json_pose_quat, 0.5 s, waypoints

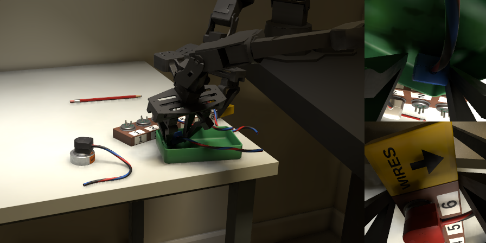R 346 -222 18, 14 8 -99, -48 88 1, 60. L 463 -52 24, 13 -42 -90, 94 33 -2, 37. Camera 698 930 451, -23 -90 -36, -97 23 3
{"right": {"position": [0.346, -0.222, 0.018], "rotation": [0.079, -0.248, 0.965, 0.023], "gripper": 0.060}, "left": {"position": [0.463, -0.052, 0.024], "rotation": [0.176, 0.560, 0.798, -0.137], "gripper": 0.037}}

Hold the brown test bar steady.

{"right": {"rotation": [0.079, -0.249, 0.965, 0.023], "gripper": 0.055}, "left": {"position": [0.462, -0.062, 0.082], "rotation": [0.215, 0.529, 0.808, -0.148], "gripper": 0.044}}
